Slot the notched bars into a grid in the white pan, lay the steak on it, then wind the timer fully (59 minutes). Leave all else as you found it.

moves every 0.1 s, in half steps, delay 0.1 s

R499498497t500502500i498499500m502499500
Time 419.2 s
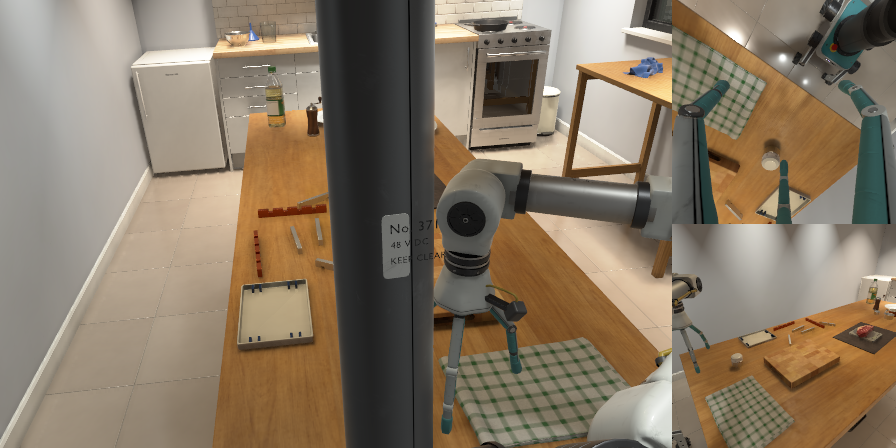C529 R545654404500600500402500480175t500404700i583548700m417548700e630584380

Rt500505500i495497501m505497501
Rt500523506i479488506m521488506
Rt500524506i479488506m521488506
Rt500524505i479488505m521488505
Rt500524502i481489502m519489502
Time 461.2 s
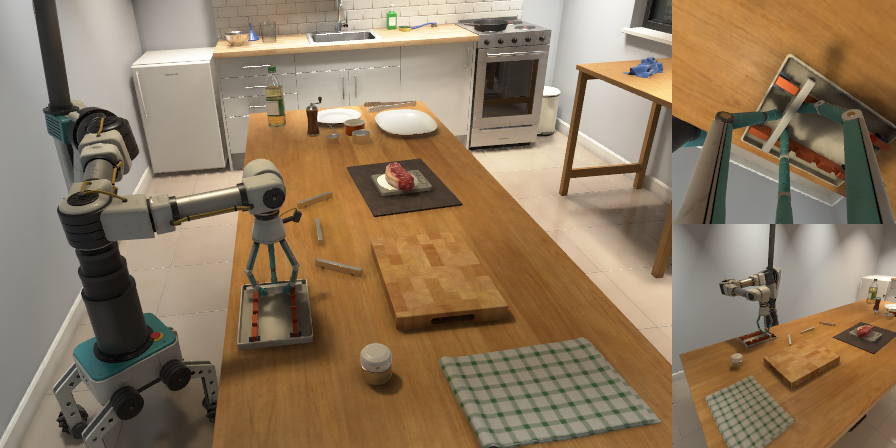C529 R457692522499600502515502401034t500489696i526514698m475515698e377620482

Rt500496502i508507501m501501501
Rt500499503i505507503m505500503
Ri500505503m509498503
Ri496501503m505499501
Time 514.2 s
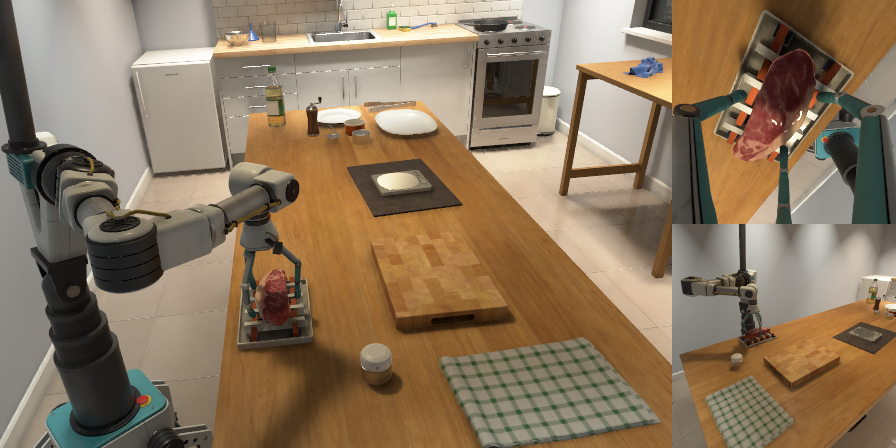C529 R456686504500600500401500487116t500431700i554531700m446531700e420605422

R540396464498454499500t500512500i496498500m504498500
R566420442498426499500t500510500i497498500m504498500
R585454426499404502500t500508500i487493499m512493499
R598482416500390500500t500501500i498499500m502499500
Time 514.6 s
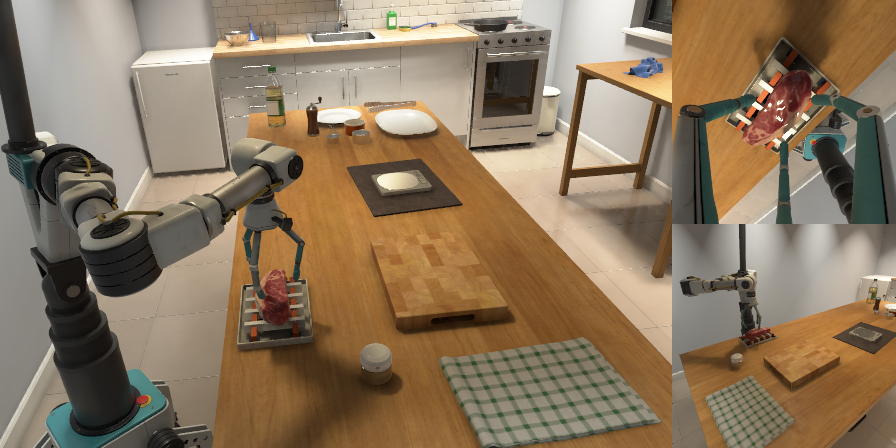C529 R461671499500600500406500466095t500446700i547527700m454527700e419605421

R604494412500384500500t500501500e493504495
R604498410501382498500t500499500e502510501
R602498409499380497500
R602498409499380497500
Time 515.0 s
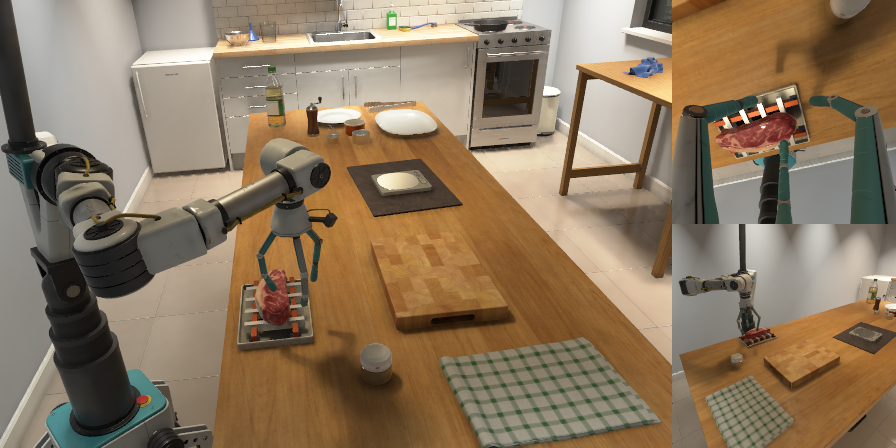C529 R478669485499600500444500417089t500448700i544525700m456526700e417605420

R602498411499380497500
R604498412499382497500
R604498412499382497500
R602498411499382497500
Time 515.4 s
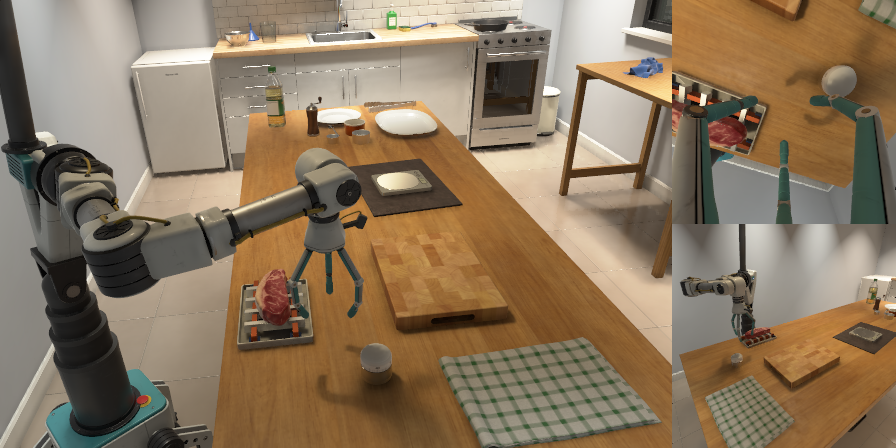C529 R496669470499600500507500400090t500448700i544526700m456526700e420606422

R596504415499388497500
R573522436499412497500
R547540458499442497500
R521536480499470497500
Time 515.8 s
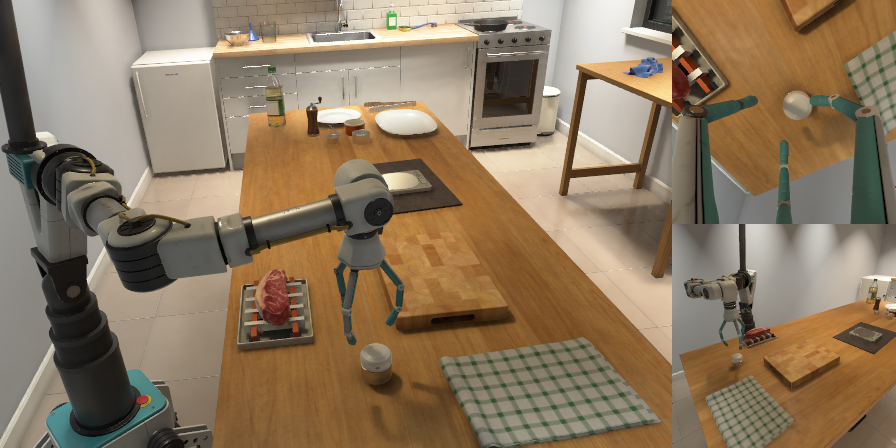C529 R512670456499600501564501423090t500448700i544526700m456526700e427607427

R507520492
hold
hold
hold
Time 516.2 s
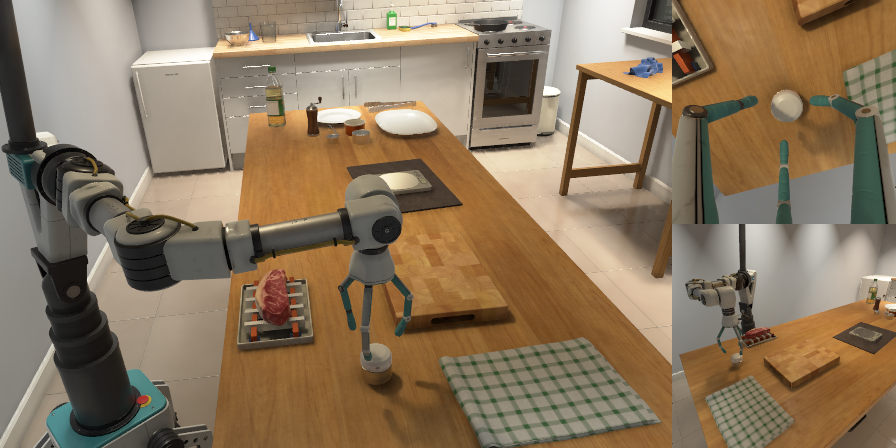C529 R515675453500600500574500432090t500448700i544526700m456526700e428607428

R500512500t500503500i498499500m502498500
R504528501499500502500t500505500i496498500m504497500
R506544500t500505500
R506550502t500505500i496497500m504498500e516514513
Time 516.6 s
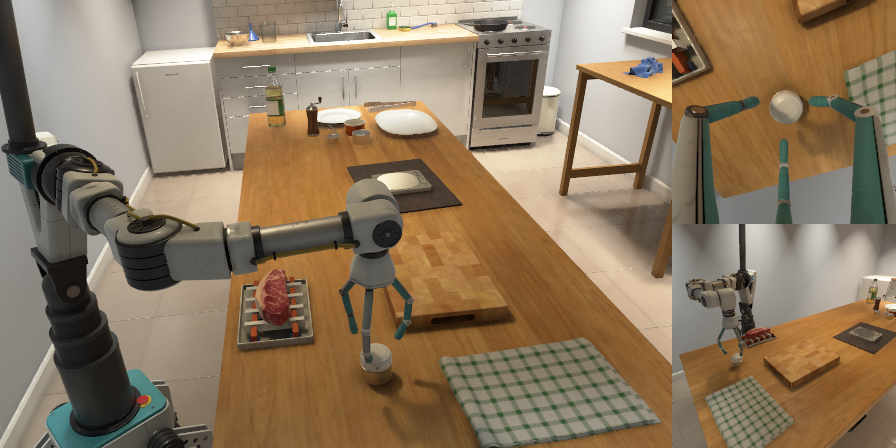C529 R516678453500600500574500432083t500452700i542524700m458524700e429608428

R500544500t500505500i496497500m504498500e509516506
R498534499t500505500i496497500m505498500e505514504
Rt500505500i495498500m504498500e505508504
R497508501t500505500i495498500m504497500
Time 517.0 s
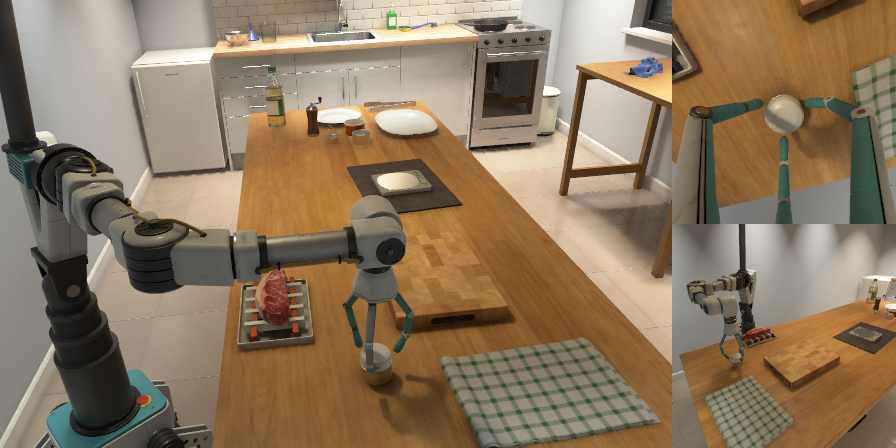C529 R516686453499600500574501432072t500458700i537521700m463521700e430609429

Rt500505500i495498500m504497500
Rt500505500i496497500m505497500
Rt500505500i496497500m505498500
Rt500505500i496497500m505497500
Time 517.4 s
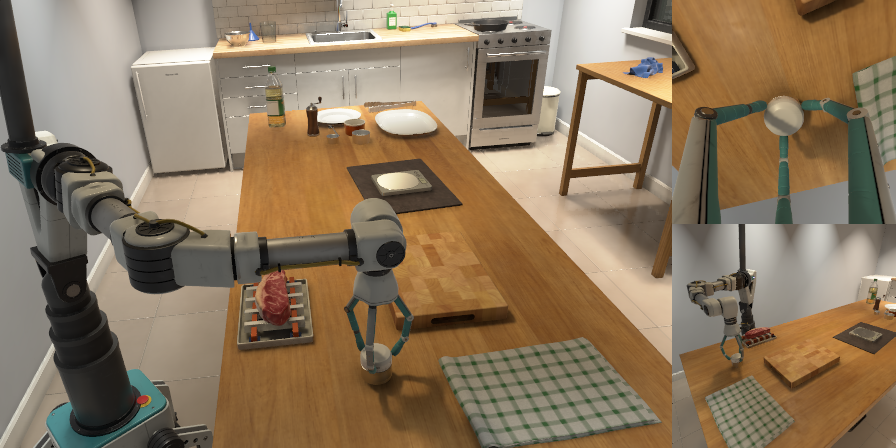C529 R517687454499600500574500432060t500464700i532518700m468518700e430610429

Rt500501500i499500500m501499500
Rt500514496i483490495m518490495
R496502499t500527492i466481488m534480488
R497506501t500537487i454474480m546473480
R496510500i455474481
R498512499500504500500
